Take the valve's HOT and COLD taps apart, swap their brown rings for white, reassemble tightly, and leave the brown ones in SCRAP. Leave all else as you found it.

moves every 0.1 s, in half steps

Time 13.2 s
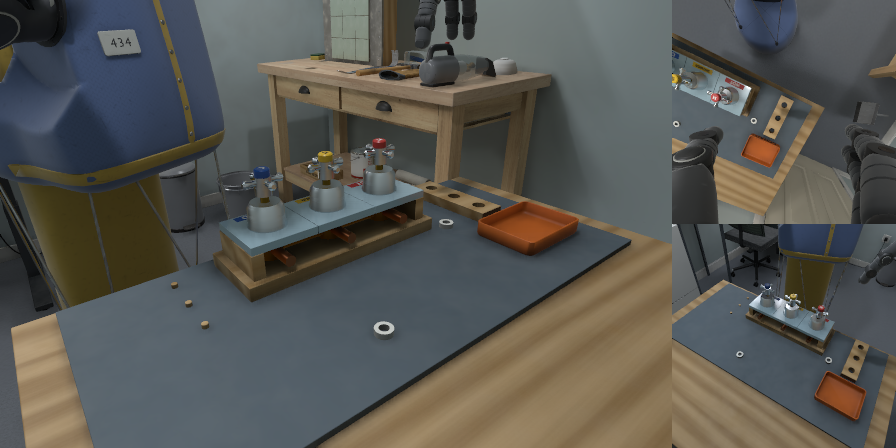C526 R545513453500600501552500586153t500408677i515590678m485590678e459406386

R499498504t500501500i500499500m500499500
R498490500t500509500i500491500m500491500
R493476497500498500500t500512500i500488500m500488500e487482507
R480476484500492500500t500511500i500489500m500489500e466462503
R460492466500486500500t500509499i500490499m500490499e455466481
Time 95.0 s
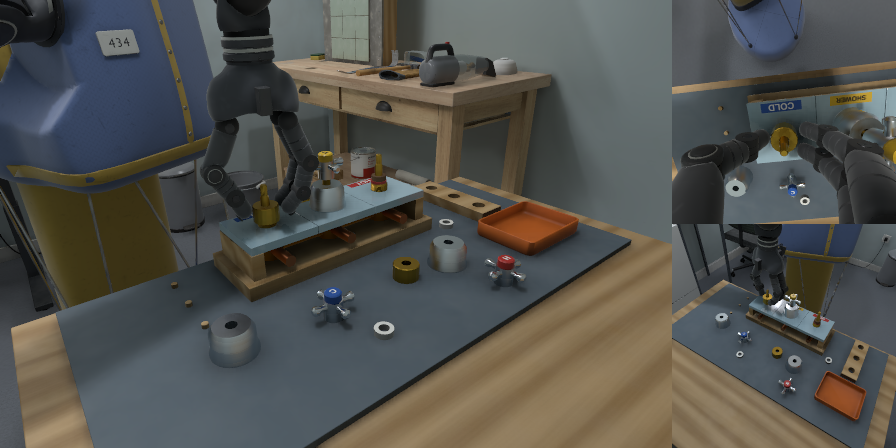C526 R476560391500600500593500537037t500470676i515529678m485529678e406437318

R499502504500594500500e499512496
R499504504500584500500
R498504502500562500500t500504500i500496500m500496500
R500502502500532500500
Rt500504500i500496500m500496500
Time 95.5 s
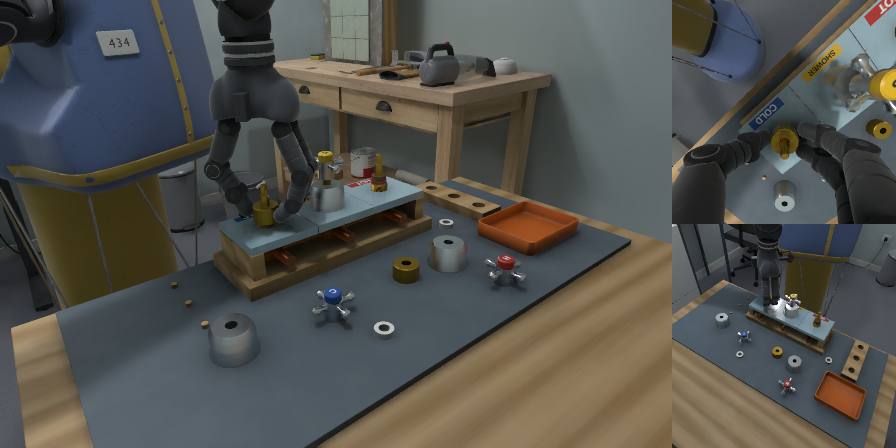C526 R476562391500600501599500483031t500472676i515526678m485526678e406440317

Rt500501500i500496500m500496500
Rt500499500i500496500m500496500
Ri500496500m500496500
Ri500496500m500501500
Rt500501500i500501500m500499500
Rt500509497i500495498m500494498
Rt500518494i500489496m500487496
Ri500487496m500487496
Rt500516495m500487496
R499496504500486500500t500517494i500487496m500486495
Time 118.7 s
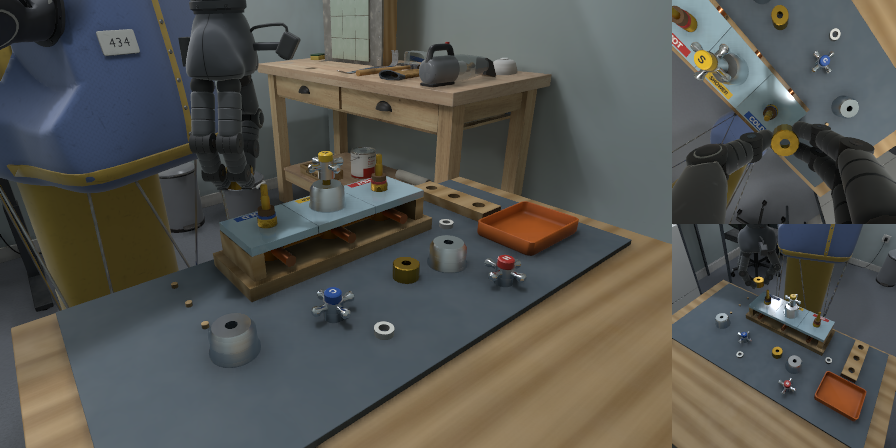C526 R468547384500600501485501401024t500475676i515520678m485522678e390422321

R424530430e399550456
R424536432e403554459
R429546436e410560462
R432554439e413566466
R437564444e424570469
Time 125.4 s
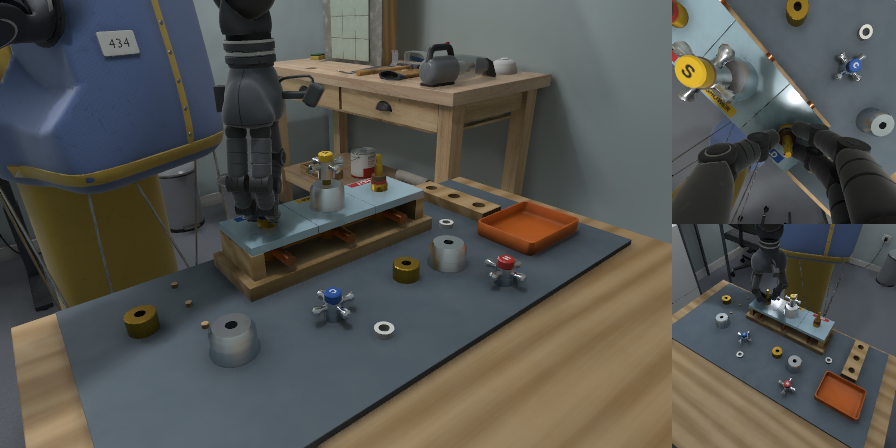C526 R476561392500600500485500401013t500483677i515519679m485517679e407432321

Rt500506497i500491497m500494497
hold
Rt500507497
hold
hold
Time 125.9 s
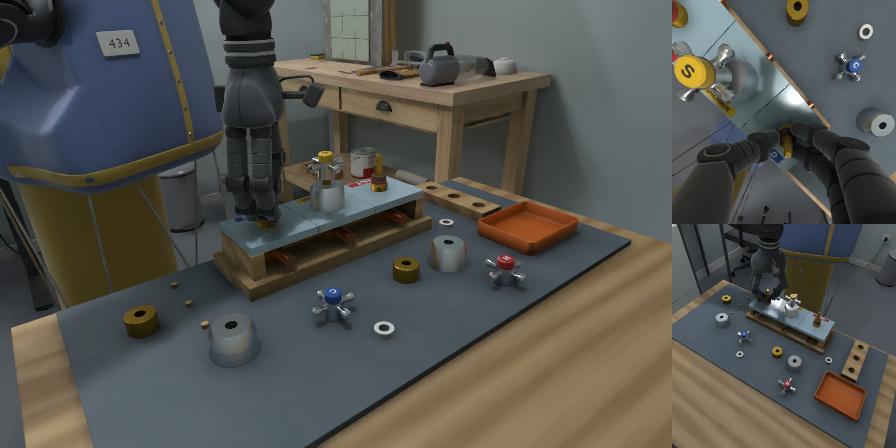C526 R476561392500600500485500401011t500484676i515518679m485516678e407432321

R498474502
R498452502
R500438502
R505438503e475468509
R526440509500502500500
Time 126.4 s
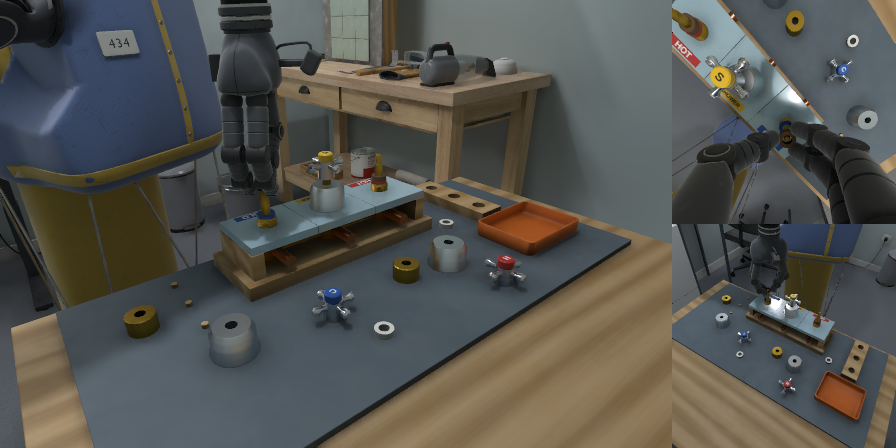C526 R476550392500600501485501401011t500483676i515517678m485516678e402427322

R552446513500506500500
R582464519500510502500
R603480523500512500500e578488539
R612492525498512500500
R610500525498512500500
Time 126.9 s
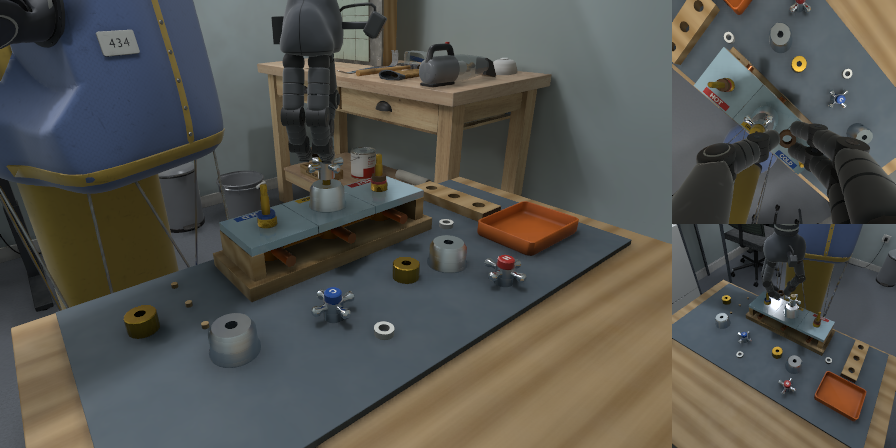C526 R497542397499600501476500403011t500483676i515517678m485516678e417421332

R610506525500514498500t500508497i500491497m500494498
R610512525499514496500t500509497m500493498
R609516524499512496500t500510496i500490496e585518545
R609520524500512498500i500490497
R609522524500512498500
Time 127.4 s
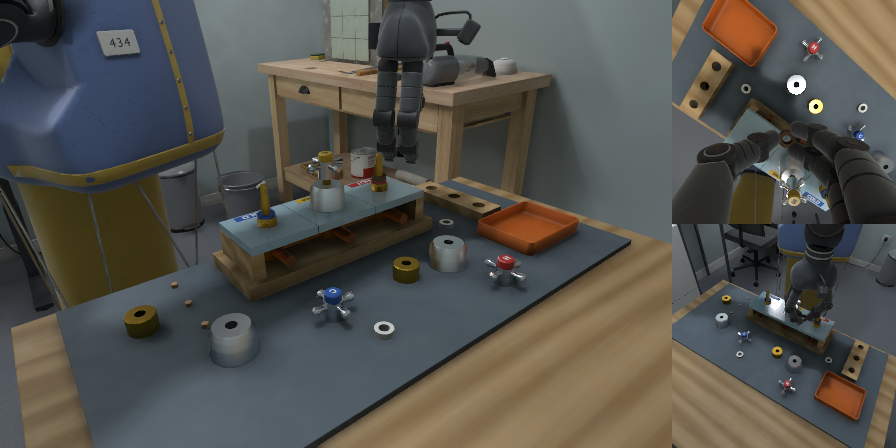C526 R526546403499600501466500406011t500484676i515517678m485516678e441425345

R607526524500514498500i500491497
R605530524499514496500
R603534523497512497500
R603538523497512497500
R603544523500512498500
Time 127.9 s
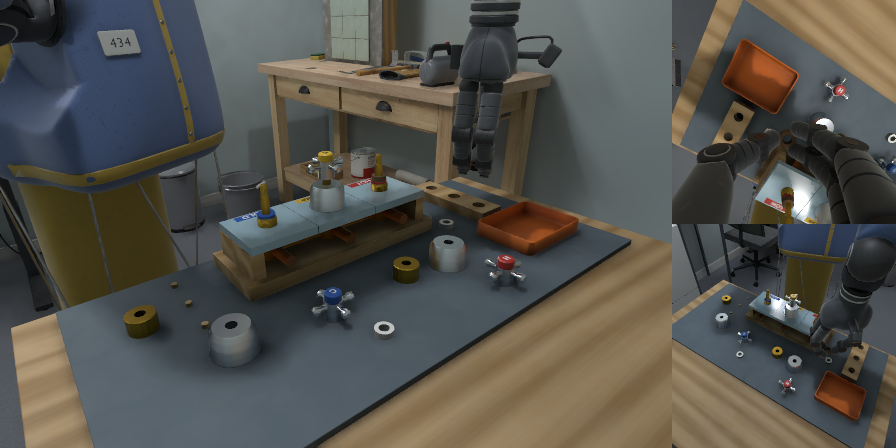C526 R554554410499600501455500411011t500484676i515517679m485516678e462434360

R597554522500510498500
R588562520499510496500e570558559
R565566515497508497500
R539562508
R515538503
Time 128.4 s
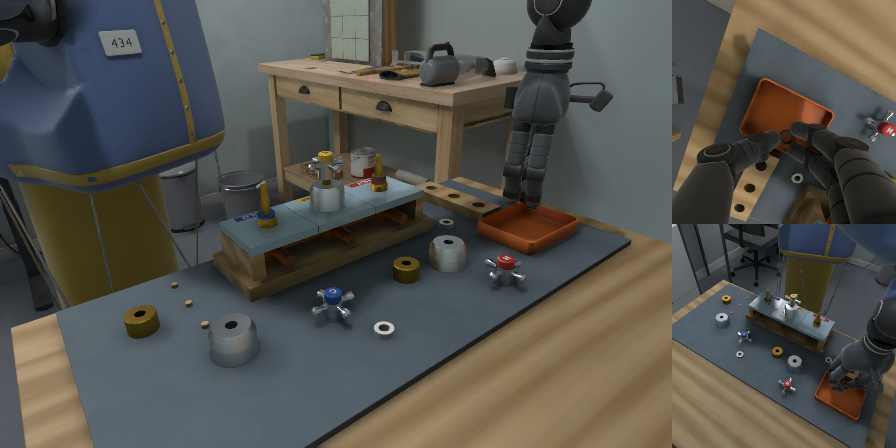C526 R574570414499600500448500414011t500484676i515517679m485516678e478447373

R502514502
R498498502
Rt500506497i500493497m500495498
hold
R497502507500502500500
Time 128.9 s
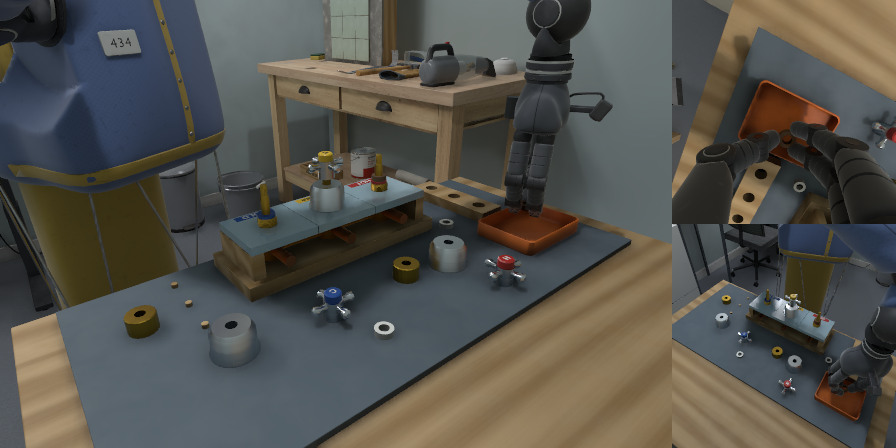C526 R574572414500600500449500414011t500483676i515517678m485516678e478449373

R496508511t500507498i500493498
R496522509500500500500
R497530507
R498532502
R500522502
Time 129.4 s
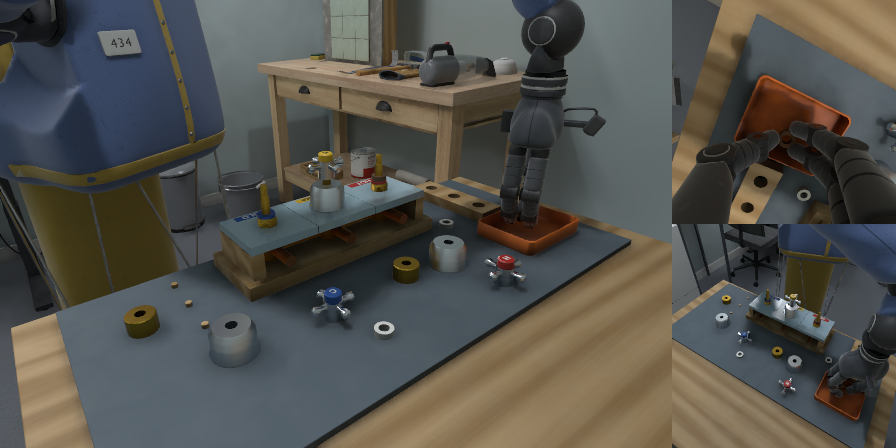C526 R574578415500600500448500415011t500483677i515517678m485516678e480453373

R500510502
hold
hold
R498498502t500506498i500495498m500497499
Rt500502500i500498500m500499500
Rt500499500i500501500m500501500
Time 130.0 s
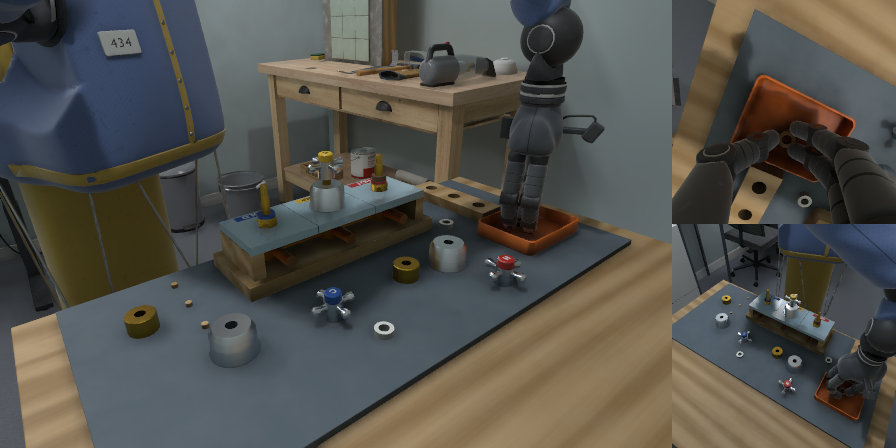C526 R574580415500600500448500415012t500483677i515517679m485516678e480454373

Rt500498500i500502500m500502500
Rt500497500i500503500m500503500
Rt500496500i500505500m500504500
Rt500494500i500505500m500505500
Ri500505500
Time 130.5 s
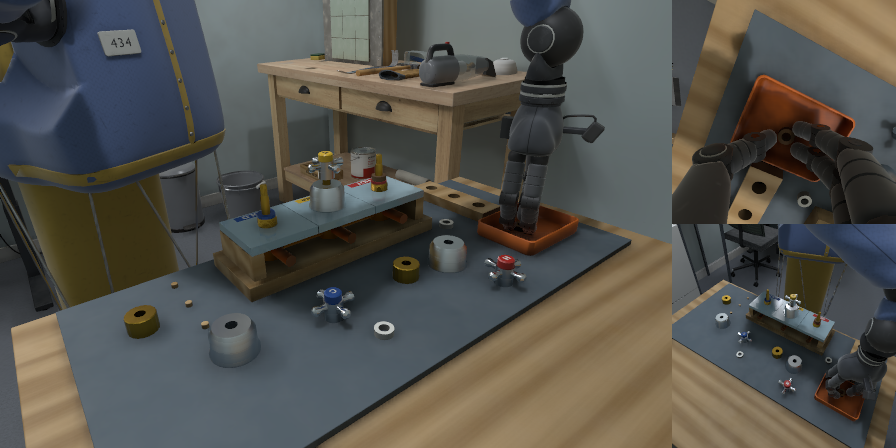C526 R574580415500600500448500415021t500478677i515521679m485520678e480454373

Rt500495499i500503499m500502500
Rt500498500i500501500
Rt500501500i500499500
hold
Rt500501500m500499500
Rt500504499i500496499m500497499
Rt500506498i500495498m500495498
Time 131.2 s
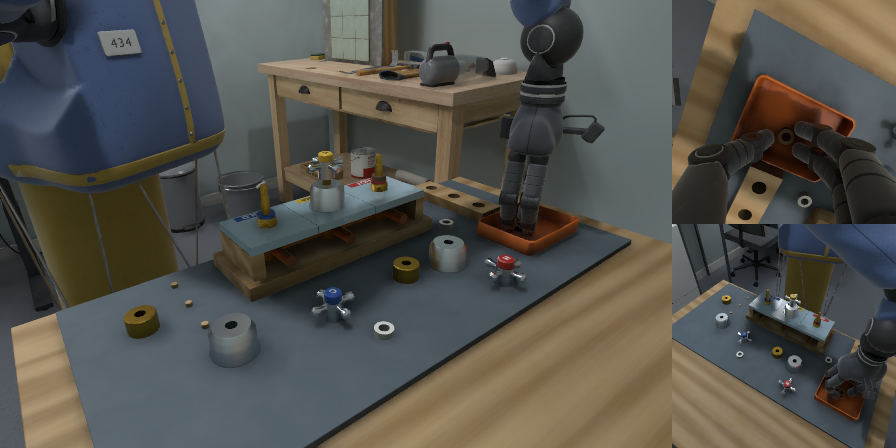C526 R574580415500600500448500415024t500476677i515522678m485522678e480454373

R498494502m500497499
R497470503t500501500i500500499m500500499
R489442504t500495501i500504501m500504501
R467420507t500493501i500507501m500507501
R441416511t500494501i500506501
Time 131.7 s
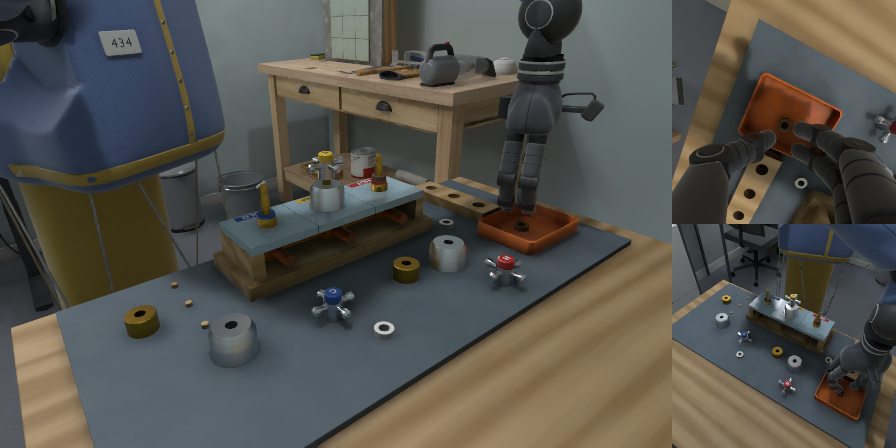C526 R571570416500600500448500414023t500477676i515522677m485522677e476447371

R422422511
R411434515
R405444516t500499500
R401450515e444460459
R395456516e442464459
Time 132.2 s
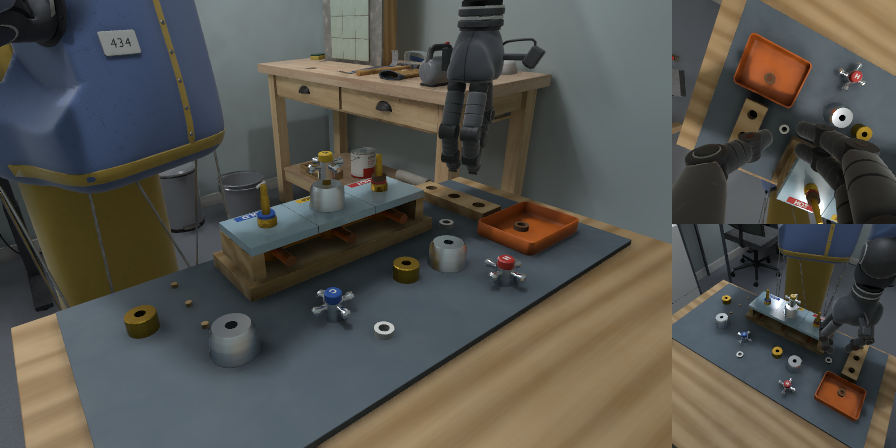C526 R548554418501600500448501414030t500473676i515526678m485525678e461434359

R394460519e442470457
R392468519e446480456
R396478518e448484460
R411494515e460494468
R433504512e474502475
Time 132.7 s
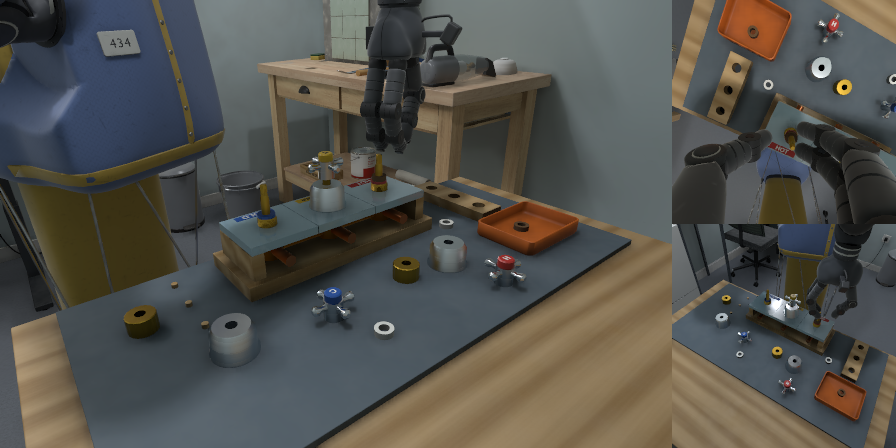C526 R522547422501600500448501414030t500473676i515526678m485526678e447427349

R463506508
hold
R497500505
hold
hold
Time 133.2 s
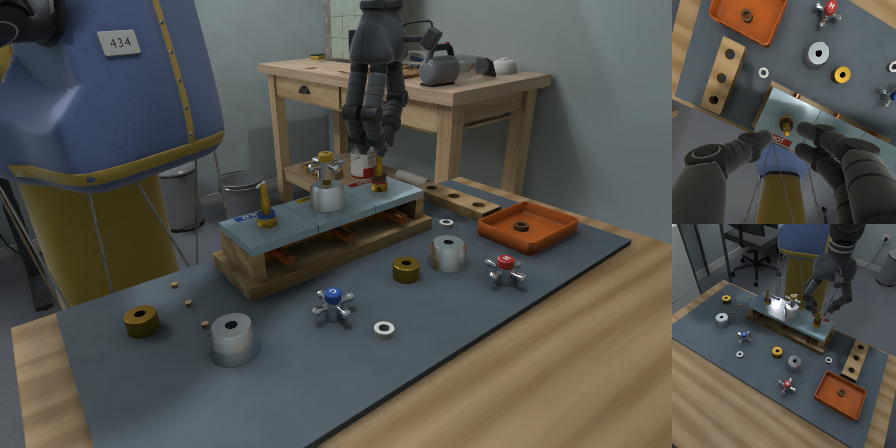C526 R517548422500600500448500414030t500473676i515526678m485526678e446427347

hold
R498508500
R498520500
R498540502
R498552502
R499550504
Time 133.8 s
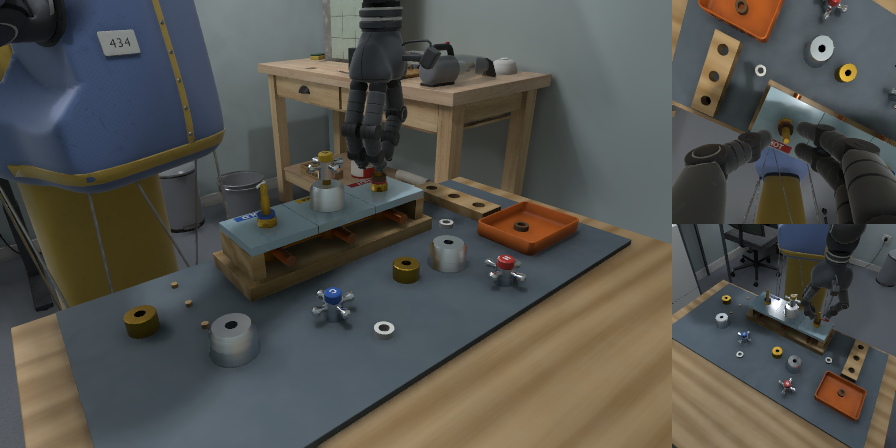C526 R517556422500600500448500414030t500473676i515526678m485526678e448432346

R499538504
R498518502
hold
hold
Rt500504500i500497500m500496500
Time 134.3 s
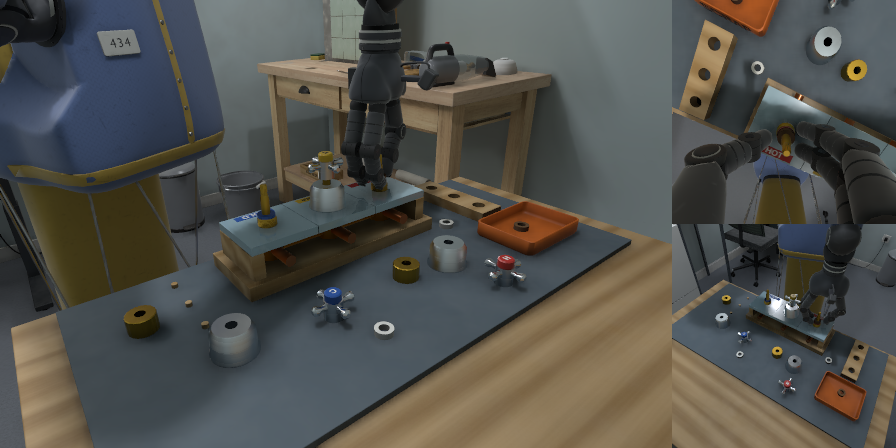C526 R517561422500600500448500414030t500473676i515526678m485526678e450436346

Ri500496500
Rt500504500m500496500
Rt500504500i500496500m500496500
Rt500504500i500496500m500496500
Rt500504500i500496500m500496500
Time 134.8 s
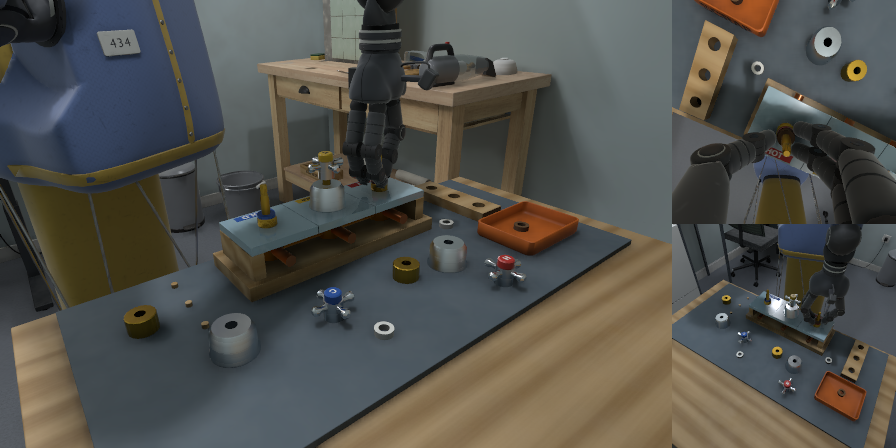C526 R517561422500600500448500414019t500479676i515520678m485520678e450436346

Rt500504500i500496500m500496500
Rt500504500i500496500m500496500
Rt500499500i500501500m500496500
Rm500495500
Rt500503499i500497499m500499499
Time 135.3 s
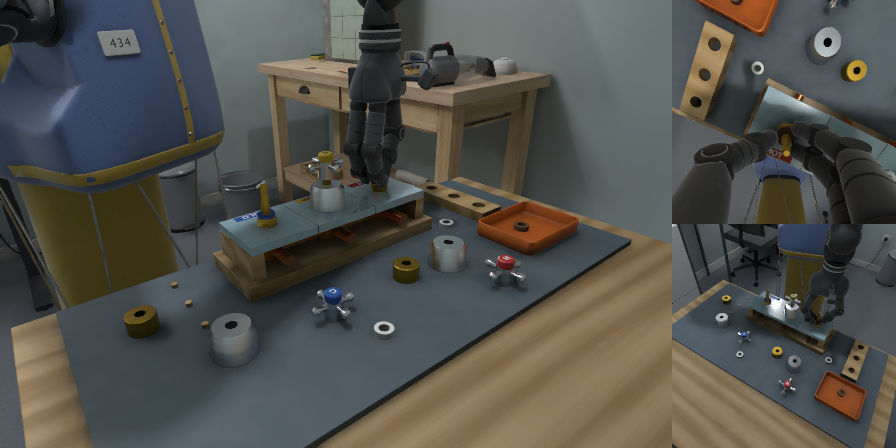C526 R517561422500600500448500414015t500480677i515519678m485515678e450436346

Rt500509497i500494498m500498498
Rt500508498
Rm500496499
Rt500506498i500494498m500496499
hold
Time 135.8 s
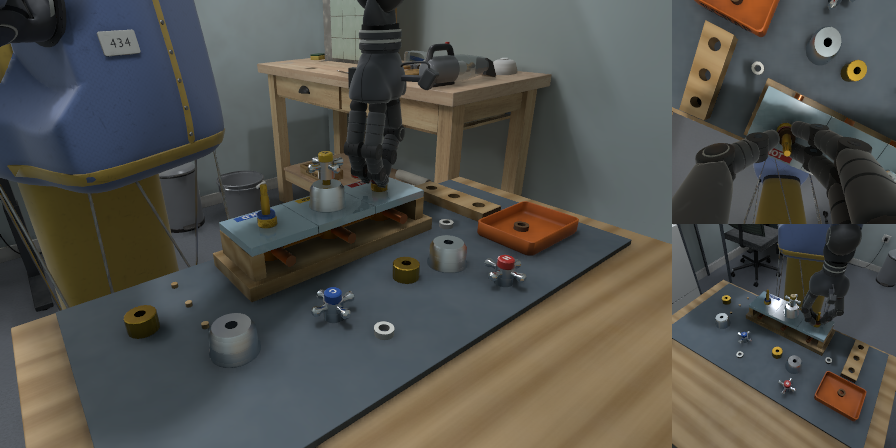C526 R517561422500600500448500414012t500483676i515518678m485515677e450436346

hold
R500476502
R500454502e484474503
R499442504e480464504
R501444504
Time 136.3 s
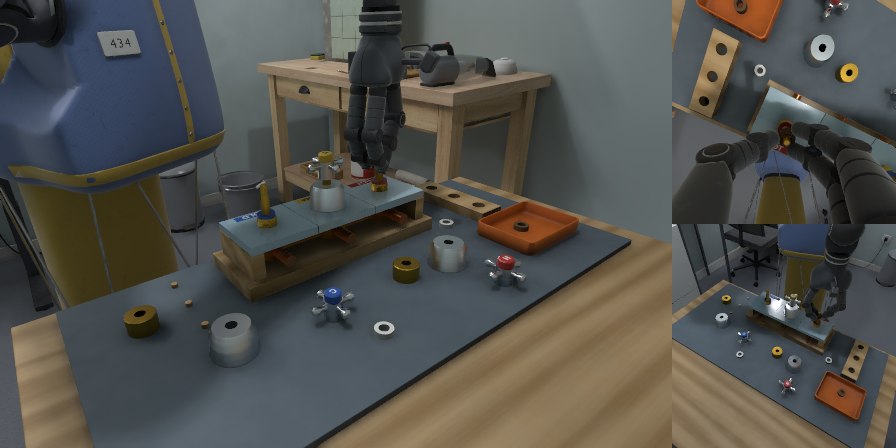C526 R517554422500600500448500415012t500483676i515518678m485514677e447431346

R520456498500506500500
R543472491500512500500
R570492485500518500500
R592504480500522500500
R601514476500526500500e550524532
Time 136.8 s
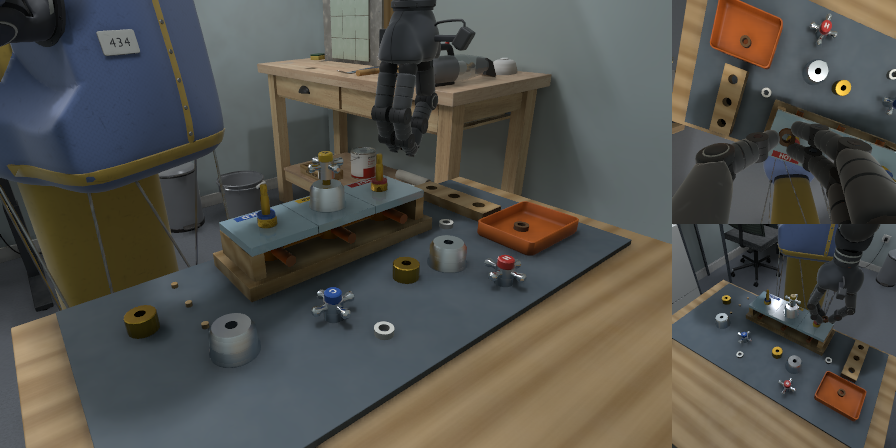C526 R530548419500600501438501421012t500483676i515518678m485514677e451430350

R604518478498526500500t500507497i500492497
R602524478498526498500t500508496m500495498
R600530479498526498500t500509496i500491497
R597536477499526496500t500508497
R595540477499524496500
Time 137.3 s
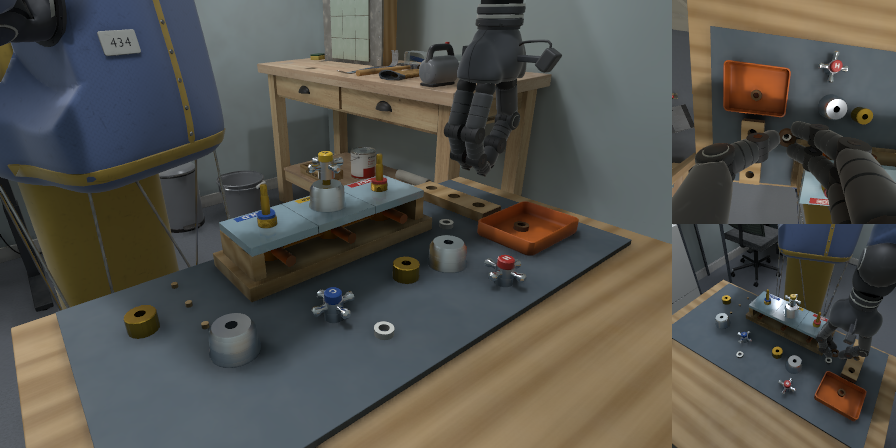C526 R557556413499600501422500438011t500483676i515518678m485514677e466439361

R591550478498524498500
R582558482498522498500
R561562489497516497500
R535558492499510496500
R514536499
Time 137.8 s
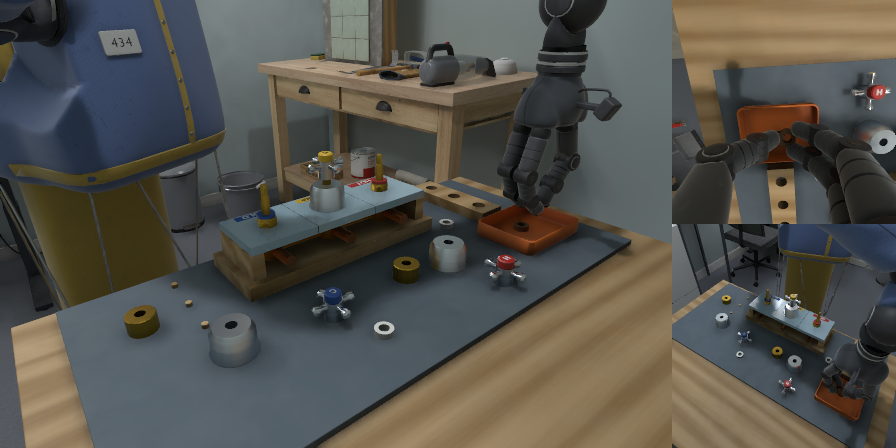C526 R575570408499600501412500452011t500483676i515518678m485514677e477453369

R502512502
hold
hold
R501504506
R502510508
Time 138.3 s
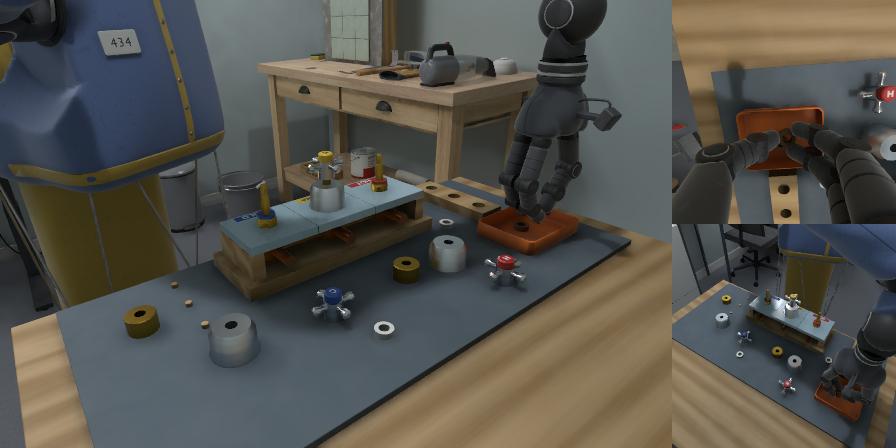C526 R576572409500600501412501452011t500483676i515518678m485514677e478454369

R500522508
R499530504
R498532502e512520508
R500524502e510514508
Re507512505
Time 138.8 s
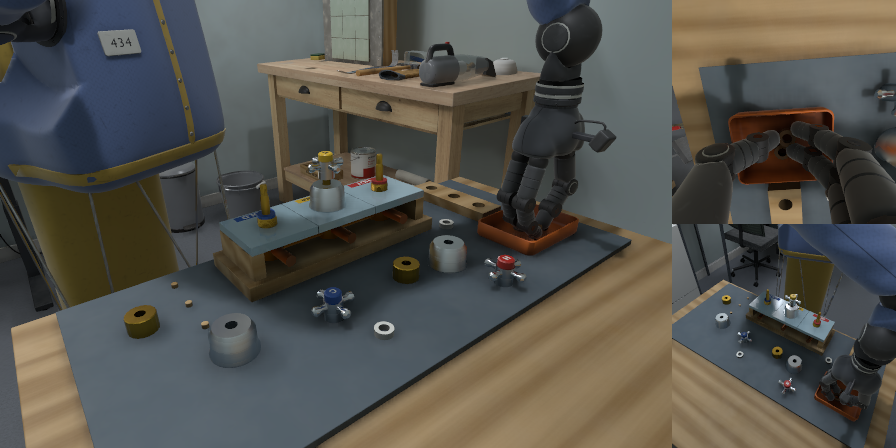C526 R576580409500600501412500452011t500483676i515518678m485514677e480458370

R498502502
hold
R498498502
Rt500506498i500493498m500497499
Rt500502499i500498499m500499499
Rt500499500i500501500m500501500
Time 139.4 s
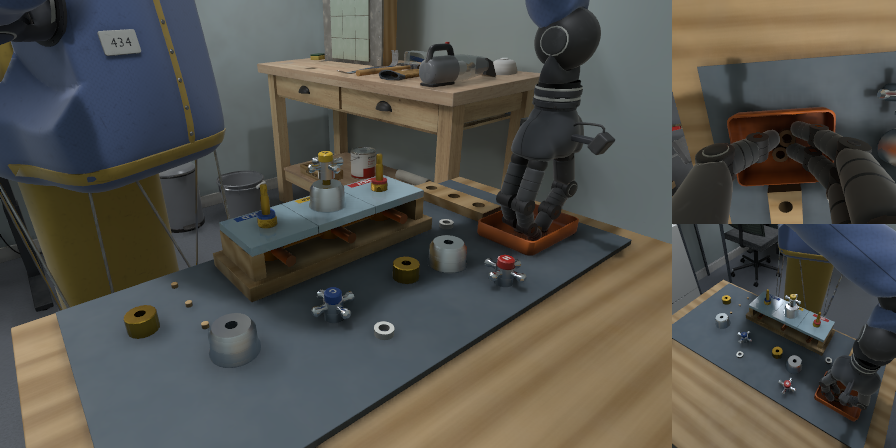C526 R576580409500600501412501452011t500483676i515518678m485514677e479458369

Rt500498500i500502500m500502500
Rt500497500i500503500m500503500
Rt500497500i500504500m500504500
Rt500497500
Rt500497500i500503500
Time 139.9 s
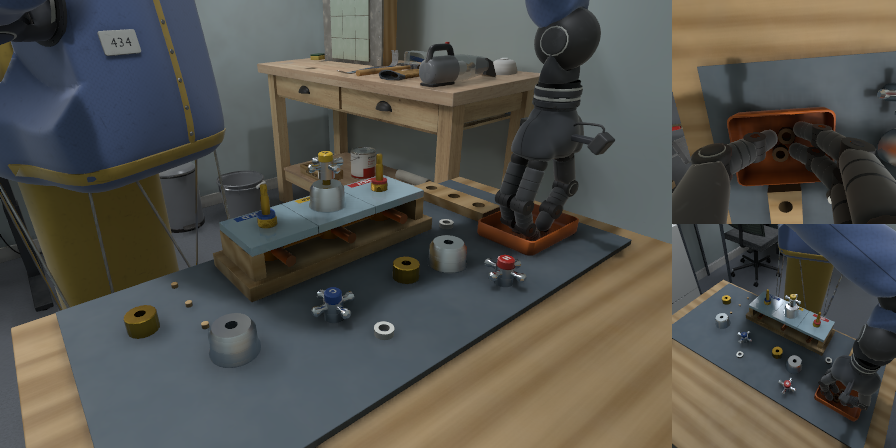C526 R576580409500600501412501452019t500479676i515522678m485518677e479458369

hold
Rt500498500i500502500
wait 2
R498484502
R498468502
R500458502i500498500m500502500
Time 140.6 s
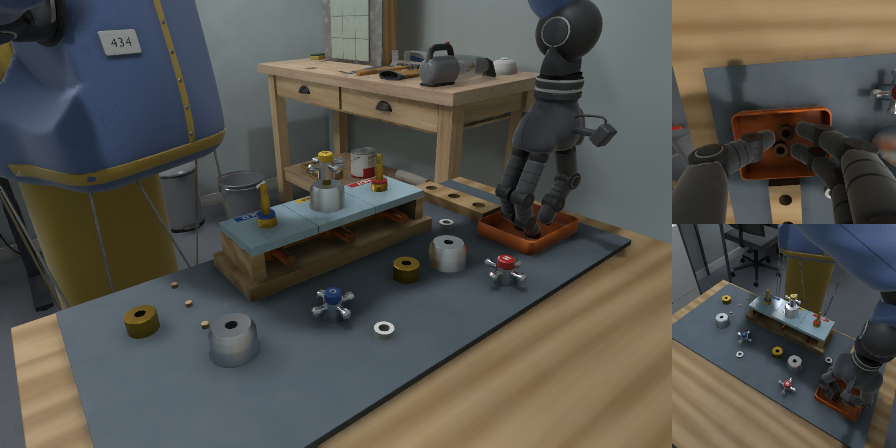C526 R576576409500600501412501452023t500477676i515524677m485519677e479456369

R498460502m500502501
R498474502m500503501
Rt500499501
Ri500500501
hold
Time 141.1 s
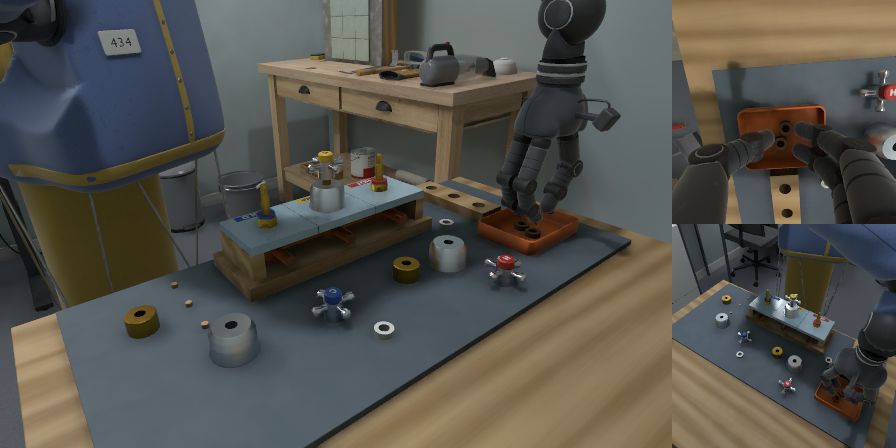C526 R576572409500600501412501452024t500476677i515523678m485522678e478454369

Rm500501500
Rt500490503i500510503m500510503
Rt500473506i500531506m500530506
Rt500448504i500548504m500554504
Rt500443497i500557497m500556498
Rt500458494i500542494
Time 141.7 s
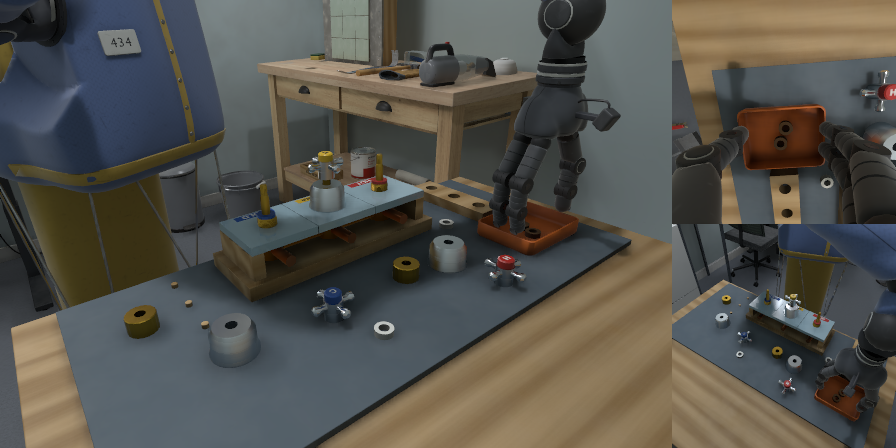C526 R576572409500600501412501452116t500430683i515567684m485570684e478454369

Rm500521494
Rt500492497
hold
R499496504498498500500t500503499i500497499m500497499
R489488506498488500500t500512500i500488500m500489500
